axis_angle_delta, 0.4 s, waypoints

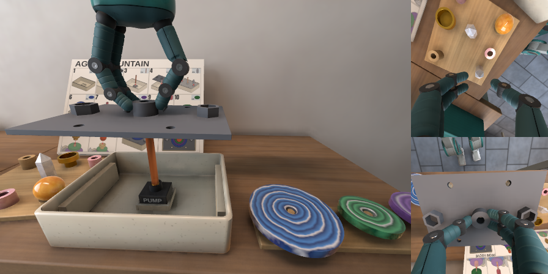R 427 35 182, 2 2 -100, 17 99 2, 24, tips 0 -21 144, 12 21 146, -12 20 146. L 461 339 106, 0 0 -100, -93 -36 0, 39, tips 0 28 145, 12 -28 146, -12 -28 146. Base. Head -9 21. Camera 195 -14 210, 93 -14 -35, -15 -99 0

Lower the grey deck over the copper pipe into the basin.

right position: -0.1 0.0 -5.4; gripper: 1.0; thumb: 0.0 2.6 -1.3; index: 0.0 -2.3 -1.0; middle: 0.0 -2.1 -0.8
left position: 0.0 0.0 0.0; gripper: 3.9; thumb: 0.0 0.0 0.0; index: 0.0 0.0 0.0; middle: 0.0 0.0 0.0
